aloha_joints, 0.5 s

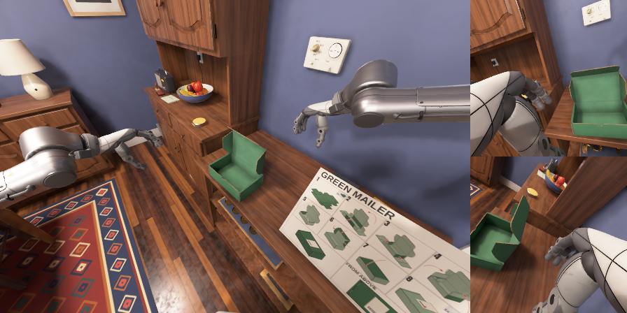R joints 101 77 -96 123 76 -46 47, 646 -220 1136, 0 0 -100, 88 48 0, 75, tips 11 5 134, 25 96 135, 7 96 136, -12 97 131. L joints 1 81 -2 134 67 -36 43, 558 313 1103, 22 -46 -86, -92 21 -34, 75, tips 11 -5 134, 25 -97 135, 6 -96 136, -11 -97 131. Torso joints 757. Base. Camera 153 -7 1465, 75 6 -66, 7 -100 -1
[0.025, 1.412, -0.027, 2.346, 1.175, -0.621, 0.756, 0.72, 0.011, -0.005, 0.134, 0.025, -0.097, 0.135, 0.006, -0.096, 0.136, -0.011, -0.097, 0.131, 1.761, 1.341, -1.679, 2.141, 1.331, -0.798, 0.827, 0.72, 0.011, 0.005, 0.134, 0.025, 0.096, 0.135, 0.007, 0.096, 0.136, -0.012, 0.097, 0.131, 0.757, 0.000, 0.000, 0.000]

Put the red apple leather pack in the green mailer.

[0.029, 1.411, -0.029, 2.346, 1.173, -0.623, 0.760, 0.72, 0.012, -0.005, 0.134, 0.025, -0.097, 0.135, 0.006, -0.096, 0.136, -0.011, -0.097, 0.131, 1.680, 1.515, -1.654, 2.067, 1.639, -0.711, 0.263, 0.72, 0.012, 0.005, 0.134, 0.025, 0.096, 0.135, 0.007, 0.096, 0.136, -0.011, 0.097, 0.132, 0.757, 0.000, 0.000, 0.000]
